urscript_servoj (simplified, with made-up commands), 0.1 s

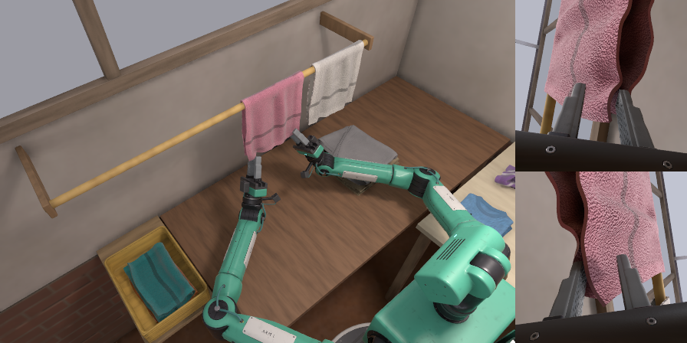R joints 69 33 -70 80 -111 -47 54, 772 -123 335, 44 44 78, -87 0 49, 32. L joints 77 29 -86 81 -96 -57 44, 759 56 325, 43 -44 79, 88 -1 -48, 32. Torso joints 463. Base. Camera 49 529 1258, 54 -36 -76, -60 -80 -4
right: servoj([1.1967, 0.5795, -1.2204, 1.4017, -1.9290, -0.8235, 0.9510])
right: rq_move(182)
left: servoj([1.3460, 0.5024, -1.5005, 1.4059, -1.6828, -0.9862, 0.7704])
left: rq_move(182)
set_torso([0.463])
set_base([0.000, 0.000, 0.0000])

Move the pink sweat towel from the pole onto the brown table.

right: servoj([1.2174, 0.5612, -1.2251, 1.3721, -1.9462, -0.8292, 0.9677])
left: servoj([1.3612, 0.4797, -1.4977, 1.3723, -1.6958, -0.9865, 0.7837])
